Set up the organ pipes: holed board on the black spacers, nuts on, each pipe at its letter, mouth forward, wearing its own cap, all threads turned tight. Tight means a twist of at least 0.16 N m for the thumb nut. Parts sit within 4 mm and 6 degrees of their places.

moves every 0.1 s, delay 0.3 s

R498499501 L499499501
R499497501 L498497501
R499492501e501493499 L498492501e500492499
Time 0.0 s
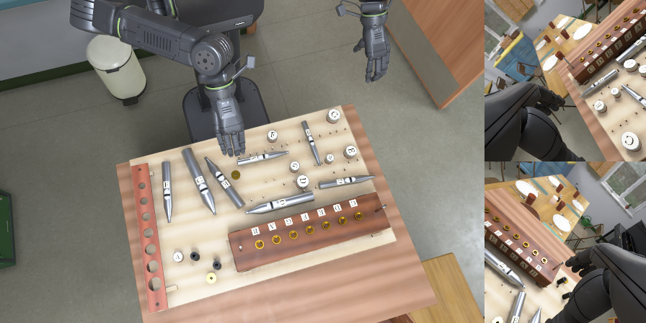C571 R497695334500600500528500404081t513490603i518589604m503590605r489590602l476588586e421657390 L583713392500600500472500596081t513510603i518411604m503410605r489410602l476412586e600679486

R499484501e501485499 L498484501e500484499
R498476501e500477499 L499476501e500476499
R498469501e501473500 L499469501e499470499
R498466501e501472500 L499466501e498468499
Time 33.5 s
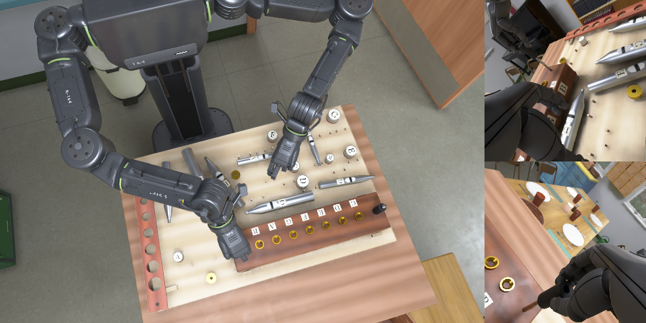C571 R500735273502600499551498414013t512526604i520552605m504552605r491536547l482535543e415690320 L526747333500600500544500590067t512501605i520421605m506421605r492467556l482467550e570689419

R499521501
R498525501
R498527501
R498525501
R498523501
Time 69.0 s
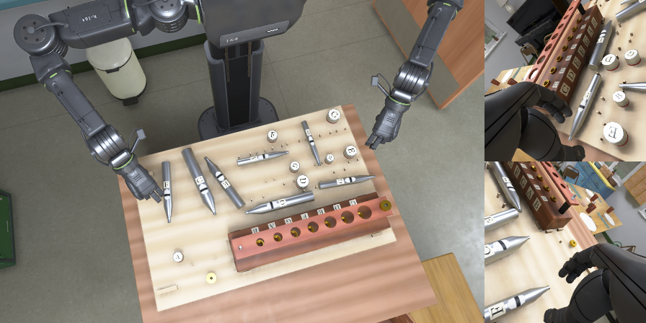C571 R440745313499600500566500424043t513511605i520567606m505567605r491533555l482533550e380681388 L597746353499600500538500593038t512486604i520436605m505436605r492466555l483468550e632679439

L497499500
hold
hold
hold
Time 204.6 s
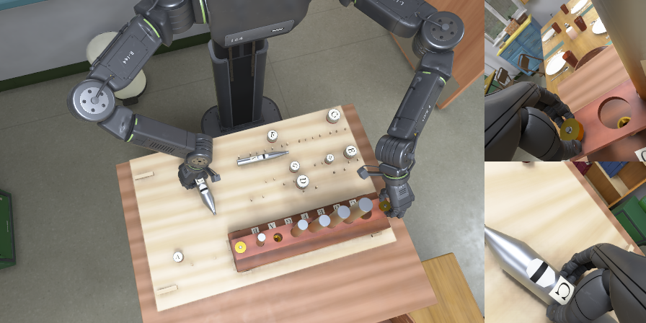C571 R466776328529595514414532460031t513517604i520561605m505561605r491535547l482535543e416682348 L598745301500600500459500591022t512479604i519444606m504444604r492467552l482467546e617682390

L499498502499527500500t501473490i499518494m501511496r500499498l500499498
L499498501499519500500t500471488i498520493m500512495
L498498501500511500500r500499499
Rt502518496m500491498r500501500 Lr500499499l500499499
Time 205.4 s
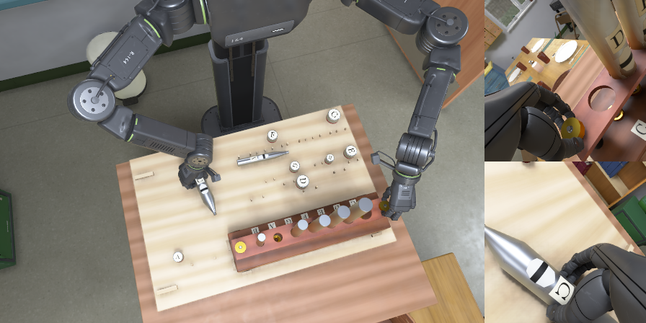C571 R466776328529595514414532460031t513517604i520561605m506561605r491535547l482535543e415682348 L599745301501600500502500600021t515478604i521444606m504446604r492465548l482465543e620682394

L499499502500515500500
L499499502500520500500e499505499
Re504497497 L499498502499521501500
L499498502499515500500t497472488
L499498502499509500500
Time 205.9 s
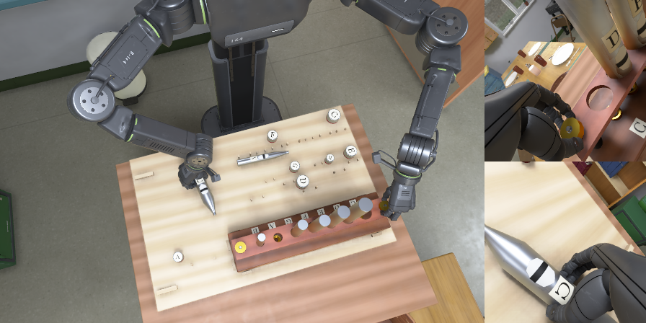C571 R466776328529595514414532460031t513517604i520561605m506561605r491536547l482535543e415682348 L598745301501600500508500600021t515478604i521444606m504446604r492464547l482465543e621683394

hold
hold
hold
hold
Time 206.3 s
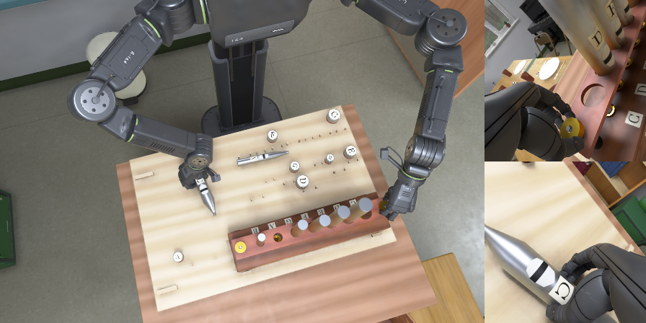C571 R466776328529595514414532460031t513517604i520561605m506561605r491536547l482535543e416681348 L599745301500600500527500596020t516478604i521444606m504446604r492464547l482465542e621684395

L499499502500508500500t495472488
L498499502500515500500
L498499502500520500500
L499499502500521500500
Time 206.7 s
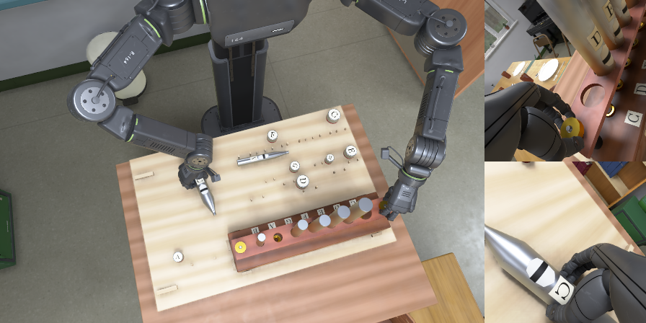C571 R466776328529595514414532460031t513517604i520561605m506561605r491536547l482535543e416681347 L599745301500600500527500596020t516478604i521444606m504446604r492464547l482465542e621684395

L499498502500516500500
Lt494472488
hold
hold
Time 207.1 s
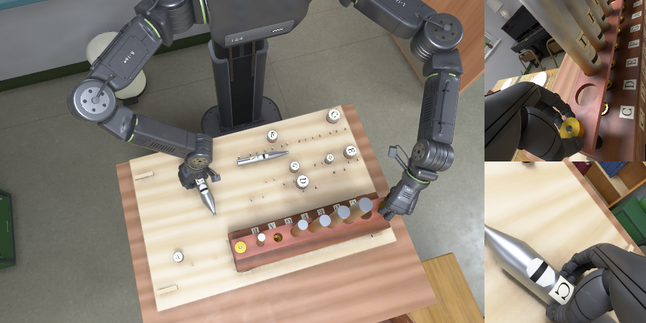C571 R466776328529595514414532460031t513517604i520561605m506561605r491536547l482535543e416681347 L599745301500600500547500588020t516478604i521444606m504446604r492464547l482465542e620687394

hold
L499499502500508500500
L499499502500515500500
L499499502500521500500
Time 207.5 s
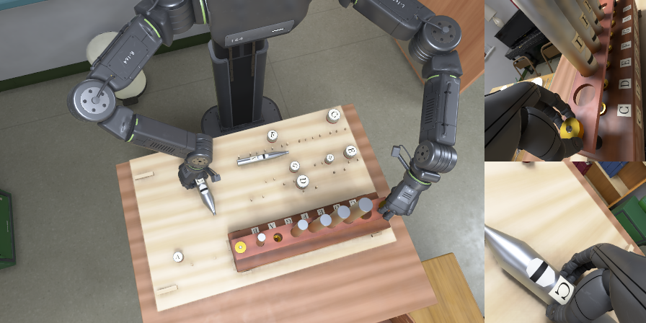C571 R466776328529595514414532460031t513517604i520561605m506561605r491536547l482535543e416681347 L598745301500600500551500586020t515478604i521444606m504446604r492464547l482465542e619688393

L499499502500523500500t494472488m502512495
L499499502500524500500
L499498502500523500500
L498498503500517500500t493472488m500511496
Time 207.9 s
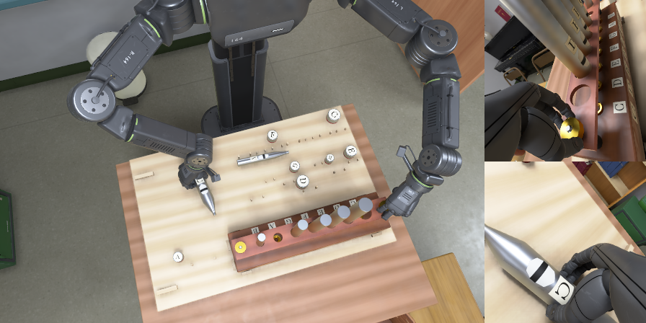C571 R466776328529595514414532460031t513517604i520561605m506561605r491536547l482535543e416681347 L599745301500600500564500577020t515478604i521444606m503446604r492464547l482465542e617690391

Lt501474489i496520492m500509496
Lt514477491i496520493m499513494
Lt512488496i497519494
Li497518494
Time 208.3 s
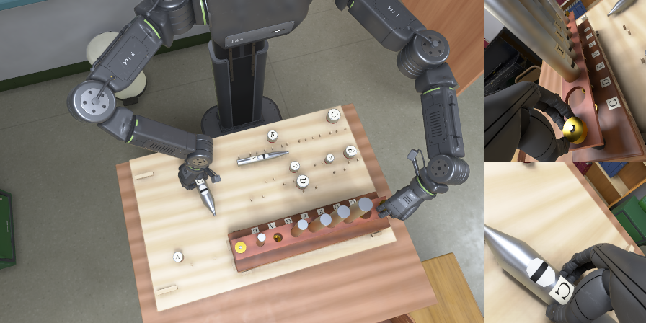C571 R466776328529595514414532460031t513517604i520561605m506561605r491536547l482535543e416681348 L598745299500600500580500560005t500466599i521446605m506450604r492464547l482465542e612692386

Rt500518496 Lt511489496i496519493m499512494
Lt511488495i495520492m498513494
Lt511488495i496521492
hold
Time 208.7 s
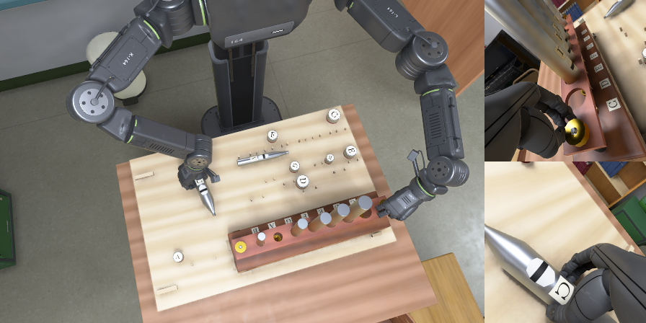C571 R466776328529595514414532460031t513517604i520561605m506561605r491536547l482535543e416681348 L598745299500600500581500559000t504457597i521449606m506453604r492464547l482465542e612692386

Lt513486494i498521492m502513493
hold
hold
L502499504
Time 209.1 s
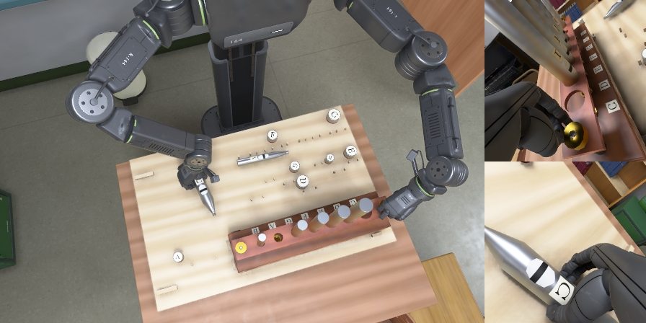C571 R466776328529595514414532460031t512517604i520561605m506561605r491536547l482535543e416681348 L597745300500600500581500558000t500458597i515451606m501454604r492464547l482465542e612692386

L501499502t511496499i495512495m504507496r500501501l500500501
L501497502t506515505i497495499m504493500r500501503l501502505
L502494503t506528506i498484499m503484500r500502507l501503505
L503490504t507532506i499482499m501483500l500502506
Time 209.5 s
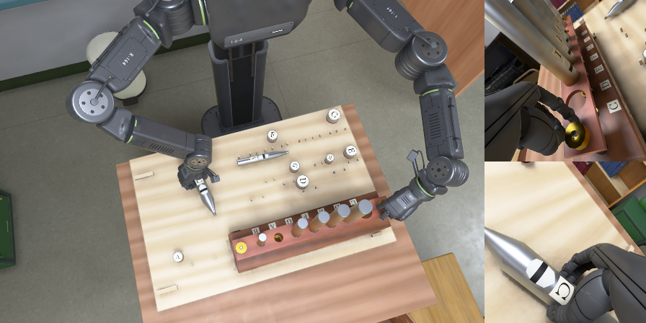C571 R466776328529595514414532460031t512517604i520561605m506561605r491536547l482535543e416681348 L597744299500600500581501559000t502457598i523453606m501454605r492464547l482465542e611692385

L504488505t509535506i499486500l500500503
L504490507t514535504i499494500r500500502l500499502
L504492506500498500500t511521500m501498500e503492502
L502494503500492500500t502500500r500500501e507494505
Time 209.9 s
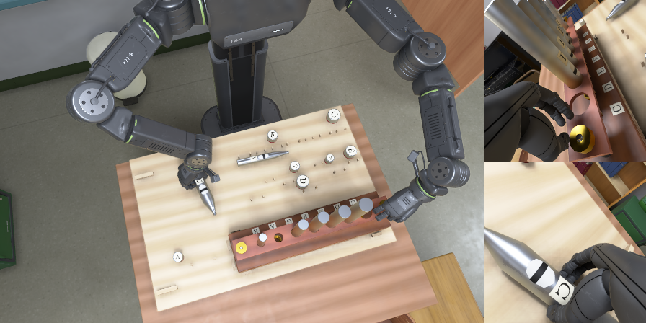C571 R466776328529595514414532460031t512517604i520561605m506561605r491536547l482535543e416681348 L597742299500600500581500558021t505471601i521438605m505438605r492467553l482468549e610692384

Rt502518496m499491497 L501497502500485499500t497491500e512495510
L500498503500480499500t497490501
L500498504500478500500t498494500
L500499504500477500500
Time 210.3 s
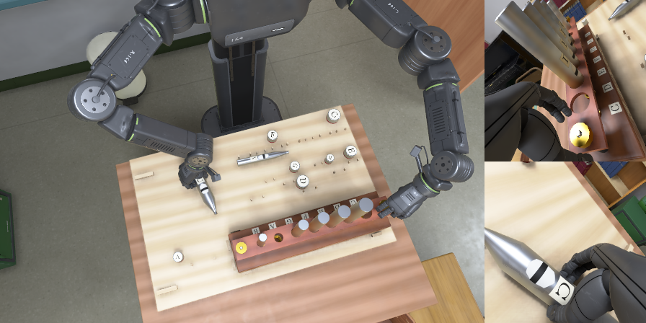C571 R466776328529595514414532459031t512517604i520561605m506561606r491536547l482535543e416681347 L598740300500600500578500562048t516495604i520435605m506435605r492467555l482467550e612689386

L500499504500475500500e511489512
L500500503500464500500e511482512
L499499502499453500500
L499498502498459501500
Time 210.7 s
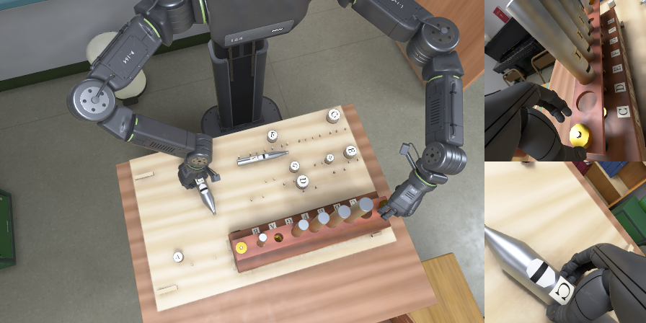C571 R466776328529595514414532460031t512517604i520561605m505561605r491536547l482535543e416681347 L598740301501600501560499580040t513487604i520435605m506435605r492467555l482467550e617688391

L498498501498475502500
hold
hold
L500500501500499500500
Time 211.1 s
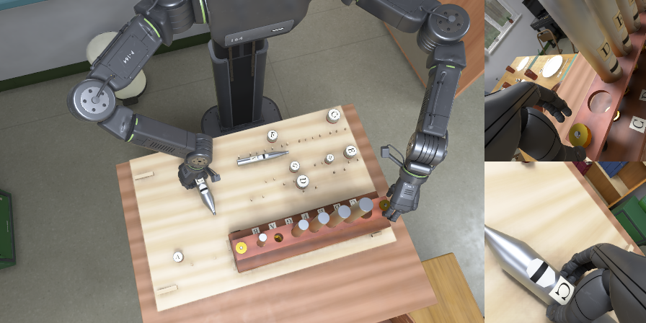C571 R466776328529595514414532460031t513517604i520561605m505561605r491536547l482535543e416681347 L598740301501600500519499598040t513487604i520435605m506435605r492467555l482467550e621681395

L500499502
hold
hold
L500504503
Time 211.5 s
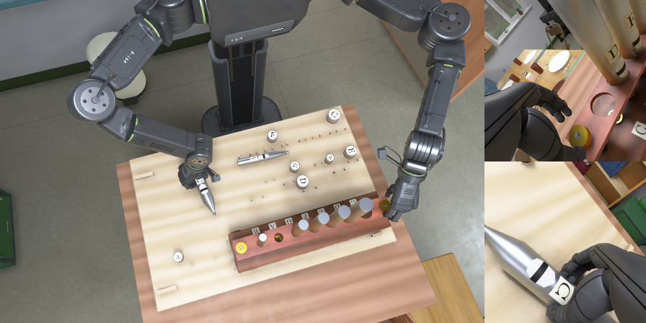C571 R466776328529595514414532460031t513517604i520561605m505561605r491536547l482535543e416681347 L598740301500600500513500599040t513487604i520435605m506435605r492467555l482467550e621680395

L500510503
L500513504
L500511504
L500506503
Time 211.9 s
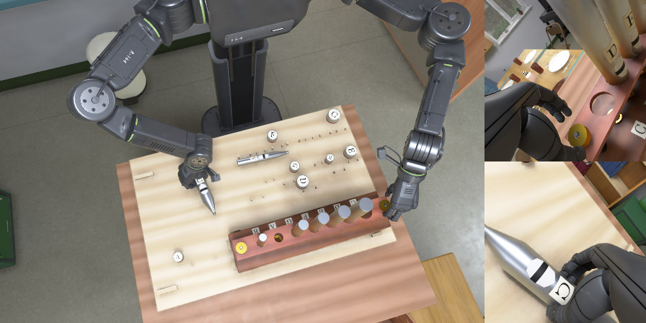C571 R466776328529595514414532460031t513517604i520561605m505561605r491536547l482535543e416681347 L598741301500600500513500599040t513487604i520435605m506435605r492467555l482467550e621680395

L500503502
hold
hold
hold
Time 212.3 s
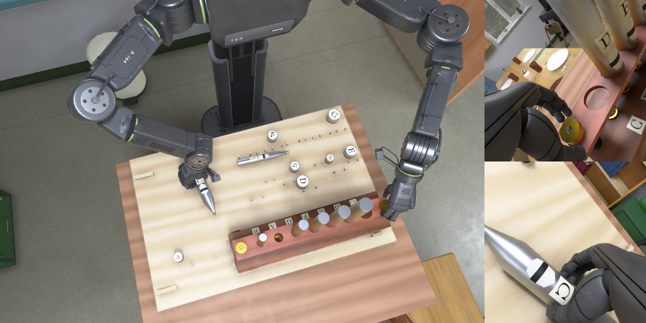C571 R466776328529595514414532460031t513517604i520561605m505561605r491536547l482535543e416681347 L598744302500600500513500599040t513487604i520435605m506435605r492467555l482467550e621682395

Lt500498500i500503500m500503500
Lt500496500i500505500m500505500
Lt500496500
Lt500496500i500504500m500505500
L500499501t500496500i500504500m500505500
Li500504500m500505500
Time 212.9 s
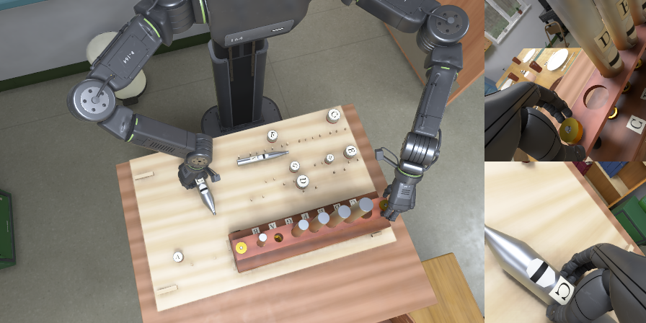C571 R466776328529595514414532460031t513517604i520561605m505561605r491536547l482535543e416681347 L598744302500600500513500599036t513486604i520437605m506437605r492467555l482467550e621682395

Lt500496500i500505500m500499500
Lt500496500i500499500
Lt500499500i500501500m500502500
Lt501489497i499507498m499508498r500500499l500500499
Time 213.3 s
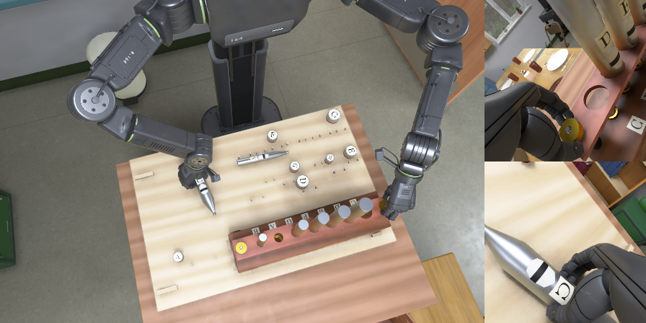C571 R466776328529595514414532460031t513517604i520561605m505561605r491536547l482535543e416681347 L598744301500600500513500599027t513481604i520442605m506441606r492467555l482467550e621682395

Lt502478492i498514496m499514495r500500498l500500498
Lt502475491i498515495m499515494r500500497
Lt501480494i499512497m500511496l501500498
Lr500500498l501499498
Lr500500498
Lt501480493r500500498l500500498
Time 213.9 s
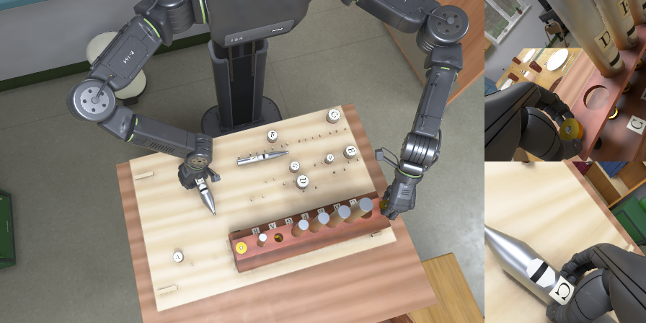C571 R466776328529595514414532460031t513517604i520561605m505561605r491536547l482535543e416681347 L598744301500600500513500599022t513478604i520443605m505443605r492467553l482467548e621682395

hold
Lr500500498l500500498
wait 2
Lr499499499l500499499
hold
L500499502500502500500
L500499502500509500500
L500499502500517500500r500499499l500500499
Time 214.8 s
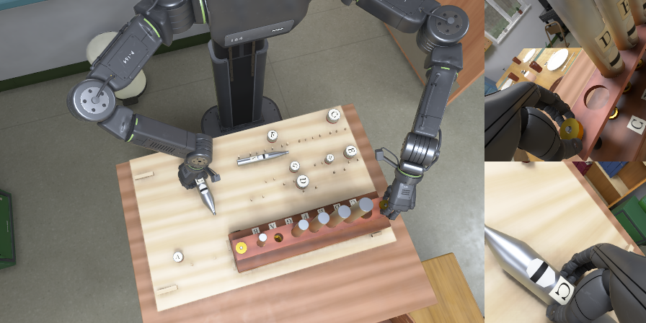C571 R466776328529595514414532460031t513517604i520561605m505561605r491536547l482535543e416681347 L598744301500600500513500599022t513478604i520443605m505443605r492466548l482466544e621682395

L499499502500524500500t501477492i498513495m500512495
L499499502500525500500t500475491i497515495m500513495r500499499
L499499502500519500500t499472488i497517494m500514494r500499499
Li498517494
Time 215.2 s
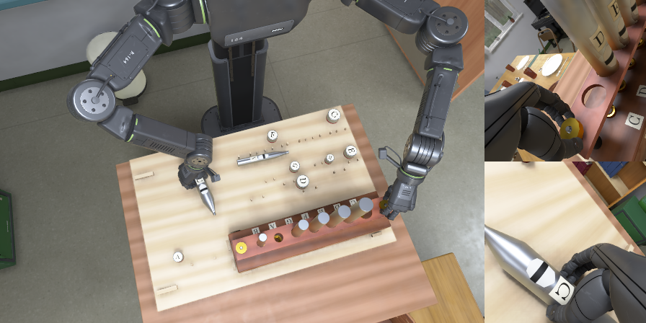C571 R466776328529595514414532460031t513517604i520561605m505561605r491536547l482535543e416681347 L599744301500600500525500597022t515478604i520443605m505443605r491465548l482465543e621683395

Lt496472488
hold
hold
Lt494472488
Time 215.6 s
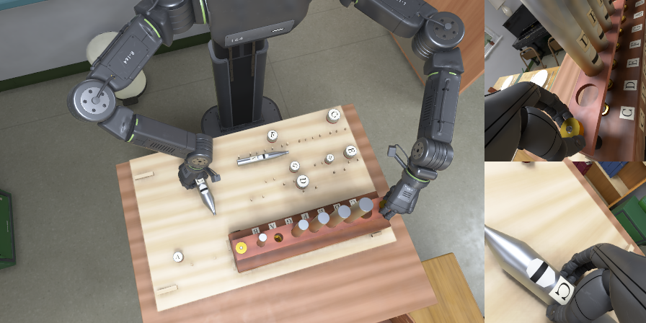C571 R466776328529595514414532460031t513517604i520561605m505561605r491536547l482535543e416681347 L599745301500600500543500590021t518477604i519443605m505444605r491464547l482465543e620686394

Lt496485496i500509498m500507498
Lt501500500i500501500m500501500
Lt500501500i500499500m500499500
Lt500501500i500499500m500498500
Lt499502500i500498500
Lt499502500i500498500m500498500
Lt497508500i500492500m500492500r500500502l500501503
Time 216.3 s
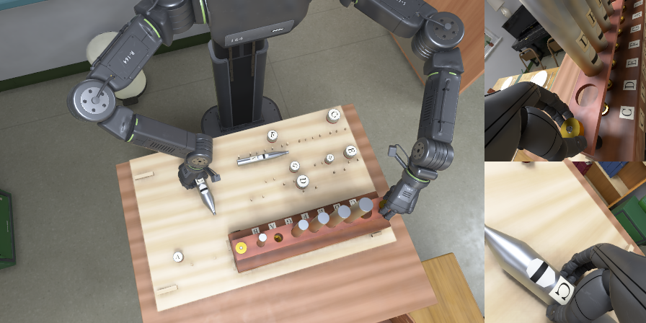C571 R466776328529595514414532460031t513517604i520561605m505561605r491536547l482535543e416681347 L599744301500600500543500590025t519479604i519441605m505442605r492464547l482465543e620687394

Lt496507500i500494499m500491499r500501503
Lt496505501i500497500m500494500r500502506l501501505
Lt497502500m500499500r500500504
Lr500500503l500500502
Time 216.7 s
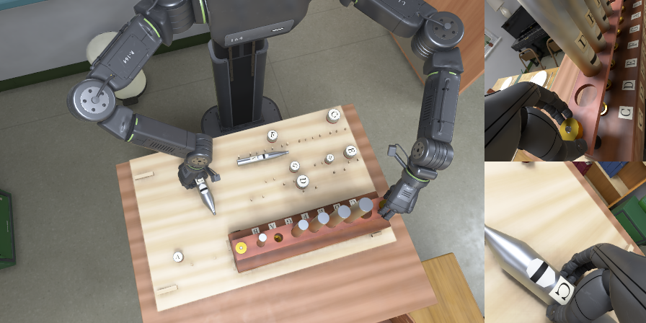C571 R466776328529595514414532460031t513517604i520561605m505561605r491536547l482535543e416681347 L598744302500600500544500590035t517484604i519436606m505437605r492464548l481466544e620687394

Lt499500500r500500502l500500501
Lt499500500l500500501
Li501500500r500500502
L500498502l500500501
L500497502r500500501
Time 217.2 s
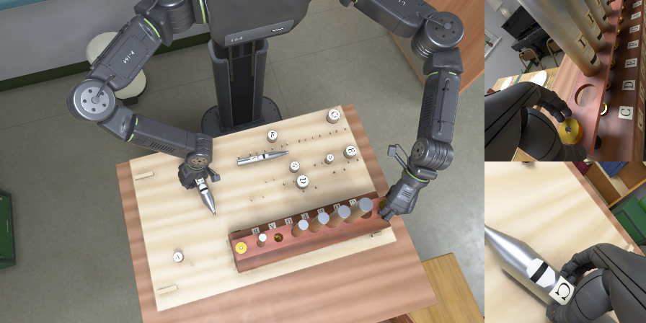C571 R466776328529595514414532460031t513517604i520561605m505561605r491536547l482535543e416681347 L598744301500600500544500590040t514487604i519435606m505434605r492466553l482466548e620687394

Rt500518496m500491497 L500496502
hold
hold
hold
hold
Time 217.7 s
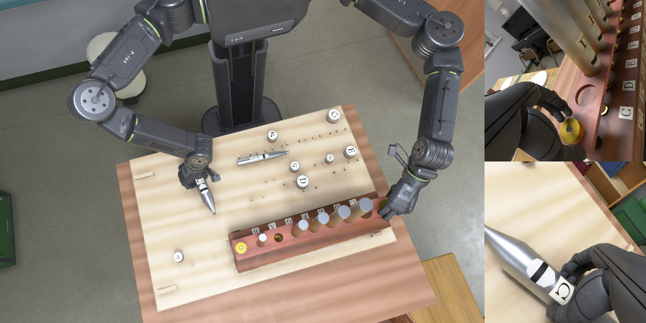C571 R466776328529595514414532460031t512517604i520561605m505561605r491536547l482535543e416681347 L598744302500600500544500590040t513487604i520435606m505434605r492466555l482467549e620686394

hold
hold
L499499501
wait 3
R500490501 L499490502t500505500i500494500m500495500e499492497
R500481501 L499481504500501500500t500508500i500492500m500493500
R502474501501501497500 L497477514500504500500
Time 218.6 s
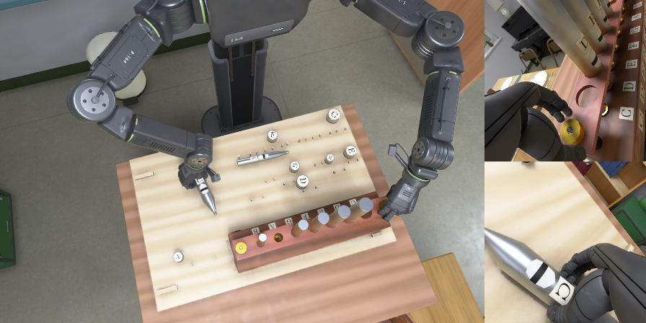C571 R466776328529595514414532460031t512517604i520560605m505561605r491536547l482535543e416681347 L598744301500600500544500590040t513487604i520435606m505434605r492466555l482467549e620686394

R505472502502502494500t502518496 L495480527500508500500
R513472502504505489500 L491492543500512500500
R521474502506507484500 L489504555500515500500m500499500
R528476501507508480500 L487514562500517500500
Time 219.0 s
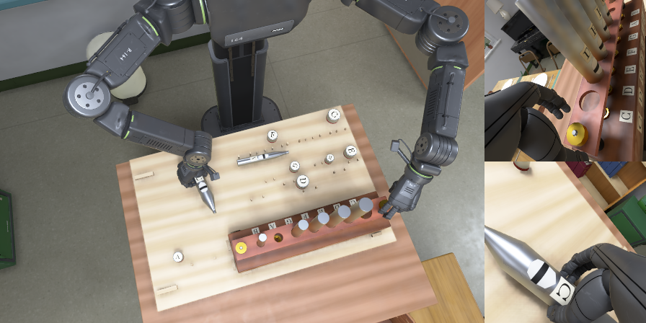C571 R467770328531594514415534460031t511517604i520560605m505561605r491536547l482535543e414679349 L598738304500600500546500589054t513494605i520427606m505428605r492466555l482467549e621683395

R531478501507509479500 L486518564500518501500e519505540
R532479501508509478500 L485520565501519501500
R532480501508510478500 L484520566501519501500
R532481501508510478500 L484520566501518500500
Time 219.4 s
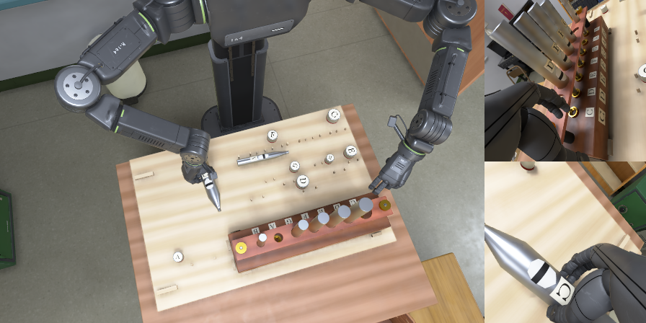C571 R474761329548586517420551470031t512517604i520560605m505561605r491536547l482535543e410676352 L594740321501600499560500580056t513495604i520427606m505427605r492466555l482467549e628683407

R533481501508511479500 L484520566501518500500
R533482501508511479500 L484520566501518500500
R534482502508511479500 L484521566501519501500
R534482501508512479500e502504498 L484522565501519501500
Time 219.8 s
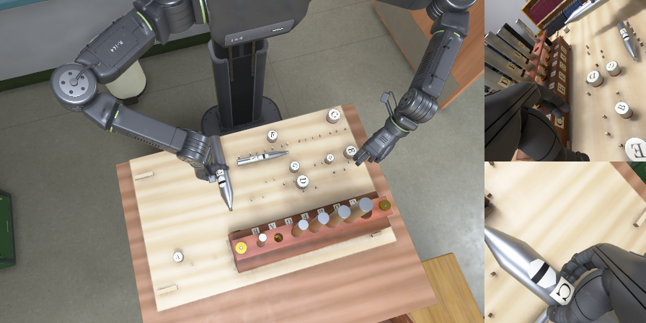C571 R486754329570569518432572484031t512517604i520560605m505561605r491536547l482535543e408677353 L589746342501600499575500566056t513495604i520427606m505427605r492466555l482467549e634685422

R534482501508512479500e504504497 L483522565501518501500
R533483501508513479500t503518496 L484523563500518500500
R533483501508513480500 L485523560500517500500
R534483501508513480500 L488522548501515500500
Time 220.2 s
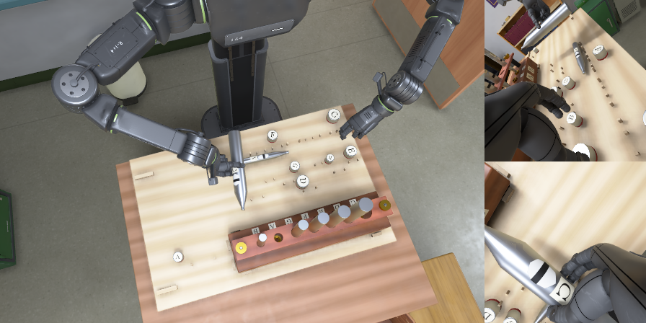C571 R498748329586549513451587500031t512517604i520560605m505561605r491536547l482535543e408679353 L583753364500600500588500548056t513495604i520427606m505427605r492466555l482467549e636687435

R534484501509513480500 L491520535501511501500
R535484500509514480500 L494513520
R535485499509514481500 L497507509500503500500
R534485500510514481500
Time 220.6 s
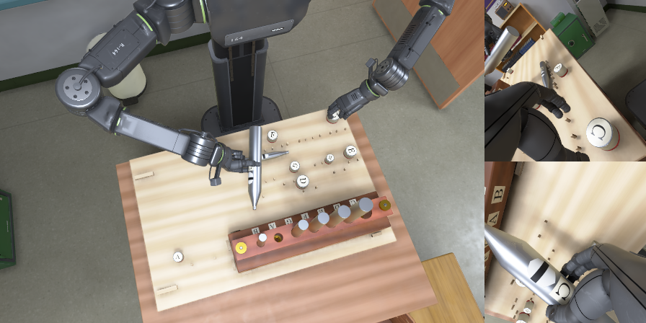C571 R510741329596527503473595514031t513517604i520560605m505561605r491536547l482535543e410681352 L579761382501600500595500531056t513495604i520427606m505427605r492466555l482467549e636688445

R534484501510514481500
R534484501510515482500
R535484501510515482500
R536484501510515482500 L500499501
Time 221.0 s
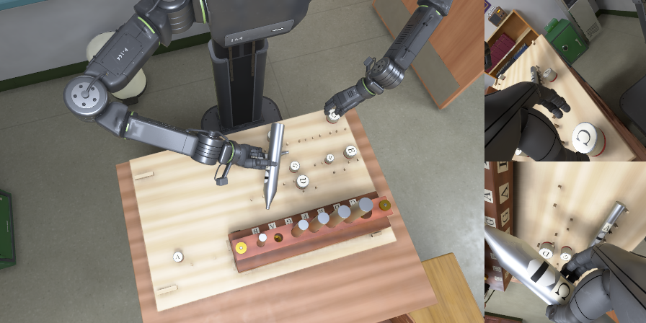C571 R521736328599508491494596526031t513517604i520560605m505561605r491536547l482535543e413684350 L578764385500600500596500527056t513495604i520427606m505427605r492466555l482467549e636688446

R537484501510515482500
R536484500510515483500
R534485498510515484500
R532485496510516485500e537497488
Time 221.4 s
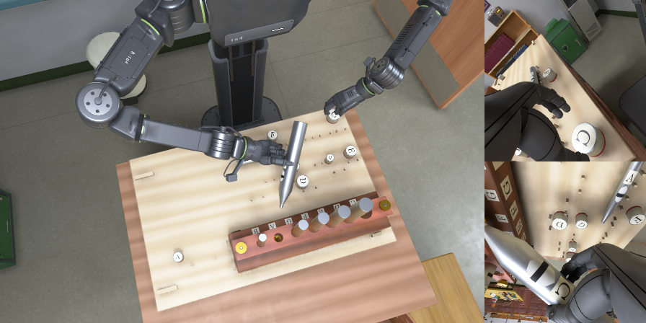C571 R535730327595488471523590537031t513517604i520561605m505560605r491536547l482535543e420684345 L578764385500600500596500527056t513495604i520427606m505427605r492466555l482467549e636688446

R532485496511516484500 Le500498496
R532485496511516484500t500518496
R533485496511516484500
R534485496512516485500
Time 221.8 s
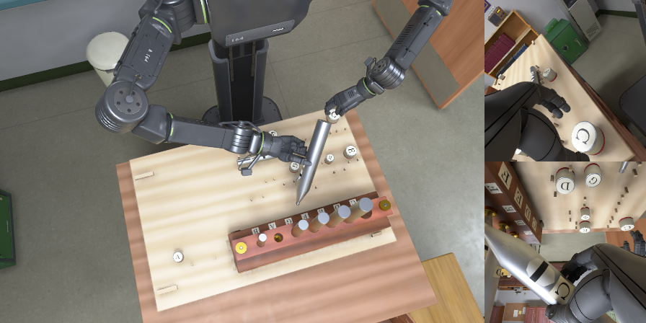C571 R547724325585475453546579541031t513517604i520561605m505560605r491536547l482535543e436673339 L578764385500600500596500527056t513495604i520427606m505427605r492466555l482467549e636688446

R535485495512516485500
R534485495512516485500
R533485494512516485500
R532485492513516485500
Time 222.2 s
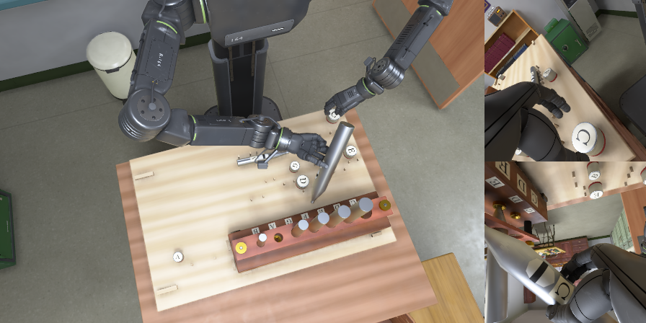C571 R558719323569469434566563540031t513517604i520560605m505560605r491536547l482535543e448676336 L578764385500600500596500527056t513495604i520427606m505427605r492466555l482467549e636687446

R532486490513516485500e540513502
R532487488513516486500e540512504
R531487486513516486500
R529488484513516486500
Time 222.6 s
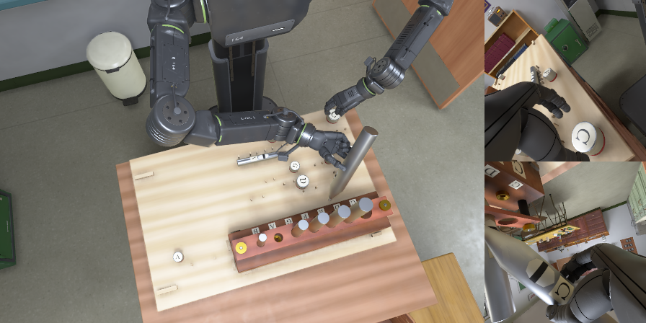C571 R569714319550470419583545534031t513517604i520560605m505560605r491536547l482535543e461682335 L578764385500600500596500527056t513495604i520427606m505427605r492466555l482467549e636687446

R527491481514516486500
R524495478514516486500
R520498475514516486500
R515502473514516486500
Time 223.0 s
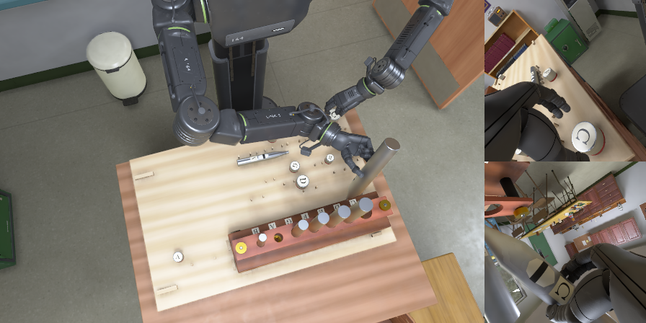C571 R578711315532476408593529524031t513517604i520560605m505560605r491536547l482535543e474686337 L578764385500600500596500527056t513495604i520427606m505427605r492466555l482467549e636688446

R510505473513515487500
R505506477511512489500e519521512
R501506483508509492500e513520510
R499505490505505495500e507513506
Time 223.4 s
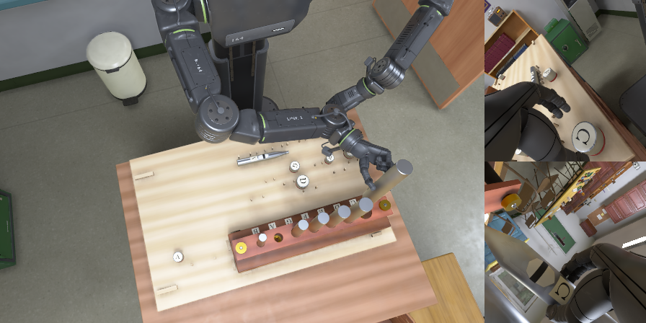C571 R585711305508491401599509507031t513517604i520560605m505560605r491536547l482535543e485692341 L578764385500600500596500527056t513495604i520427606m505427605r492466555l482467549e636688446

hold
R498500499501501499500
hold
hold
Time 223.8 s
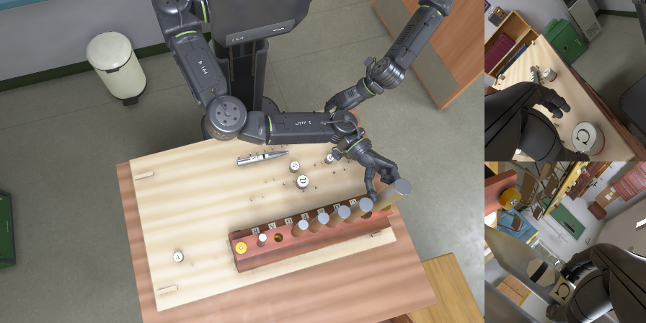C571 R586714299497500400600501497031t513517604i520560605m505560605r491536547l482535543e490698344 L578764385500600500596500527056t513495604i520427606m505427605r492466555l482467549e636688446

hold
hold
hold
R497499501 L497500500
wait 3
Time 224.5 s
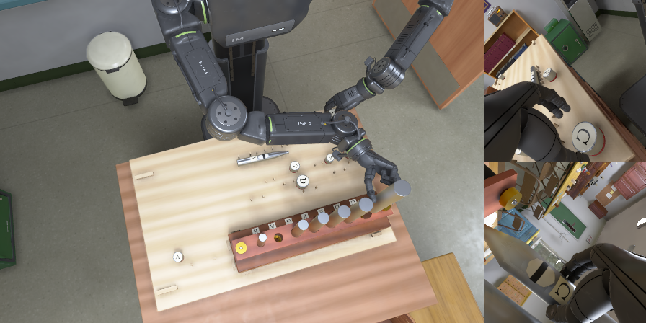C571 R586714299497500400600500497031t513517604i520560605m505560605r491536547l482535543e490698344 L578764385500600500596500527056t513495604i520427606m505427605r492466555l482467549e636688446

hold
R498506501499501500500e502510504
R498514500499502500500e503521508
R498524500e504528511
R498529500e504531513
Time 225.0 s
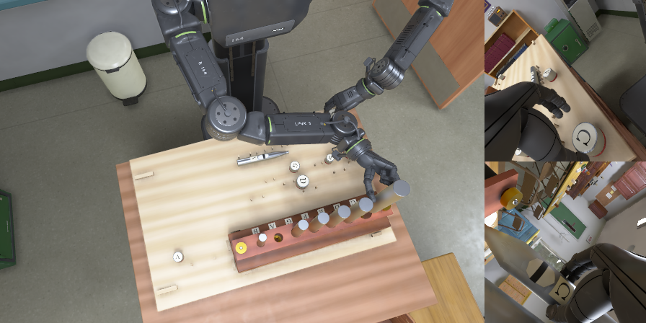C571 R586714299497500400600500497031t513517604i520560605m505560605r491536547l482535543e490698344 L578764385500600500596500527056t513495604i520427606m505427605r492466555l482467549e636688445

R498530501500501500500
R498528501
R498523501
R498519502
